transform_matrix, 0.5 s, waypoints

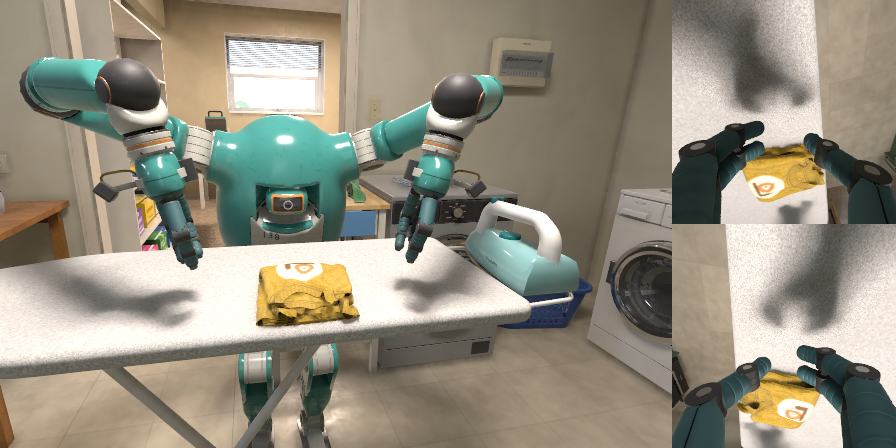R 564 -186 966, 4 24 -97, -98 -20 -9, 26, tips 0 -22 146, 12 21 147, -12 21 147. L 590 149 967, 2 -25 -97, 96 -26 9, 40, tips 0 29 146, 12 -28 147, -12 -28 147. Camera 1114 -94 1165, -94 22 -28, 22 98 2
right matrix: 0.214 -0.976 0.042 0.564 -0.950 -0.198 0.240 -0.186 -0.225 -0.091 -0.970 0.966; gripper: 0.026; thumb: 0.000 -0.022 0.146; index: 0.012 0.021 0.147; middle: -0.012 0.021 0.147
left matrix: 0.275 0.961 0.019 0.590 0.931 -0.262 -0.254 0.149 -0.239 0.088 -0.967 0.967; gripper: 0.040; thumb: 0.000 0.029 0.146; index: 0.012 -0.028 0.147; middle: -0.012 -0.028 0.147

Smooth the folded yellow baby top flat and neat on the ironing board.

right matrix: 0.214 -0.976 0.042 0.559 -0.951 -0.198 0.239 -0.187 -0.225 -0.091 -0.970 0.979; gripper: 0.088; thumb: 0.000 -0.056 0.146; index: 0.012 0.054 0.147; middle: -0.012 0.054 0.147
left matrix: 0.275 0.961 0.019 0.585 0.932 -0.261 -0.253 0.151 -0.238 0.088 -0.967 0.980; gripper: 0.101; thumb: 0.000 0.062 0.146; index: 0.012 -0.061 0.147; middle: -0.012 -0.061 0.147
